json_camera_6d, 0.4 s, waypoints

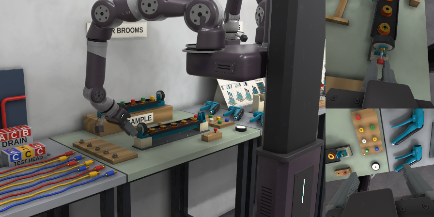R 307 -196 1817, 0 97 23, 73 -15 66, 94. L -119 86 1487, 52 62 59, 68 12 -73, 13. Base. Camera 1298, 0 -97 -23
{"right": {"position": [0.307, -0.196, 1.817], "rotation": [-0.682, -0.166, 0.712, 0.731, -0.153, 0.665], "gripper": 0.094}, "left": {"position": [-0.119, 0.086, 1.487], "rotation": [0.523, -0.774, 0.358, 0.677, 0.122, -0.726], "gripper": 0.013}, "base": [0.000, 0.000, 0.000]}

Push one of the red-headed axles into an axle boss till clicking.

{"right": {"position": [0.307, -0.196, 1.816], "rotation": [-0.682, -0.166, 0.712, 0.731, -0.153, 0.665], "gripper": 0.094}, "left": {"position": [-0.114, 0.087, 1.490], "rotation": [0.512, -0.782, 0.355, 0.683, 0.120, -0.721], "gripper": 0.000}, "base": [0.000, 0.000, 0.000]}
